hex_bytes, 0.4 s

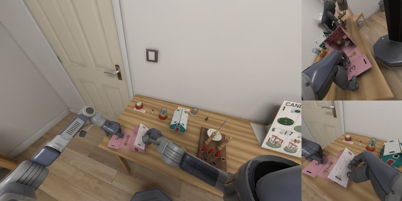R -27 548 273, -55 83 10, 17 -1 98, 10, tips 15 34 124, 23 58 125, 6 60 126, -10 41 66, -21 39 59. L -226 619 324, 6 100 -1, -98 6 18, 29, tips 17 -16 108, 16 -77 107, 6 -43 74, -10 -40 66, -21 -39 60. Base. Camera 1438, 0 67 74, 100 0 0

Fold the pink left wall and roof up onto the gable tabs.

8037FD7FD80E7FD814E0780080080080280780C8008008008008008008008008008017386FB800800800BAF7FF7F27F1800800800800800800800800800800800800800800800
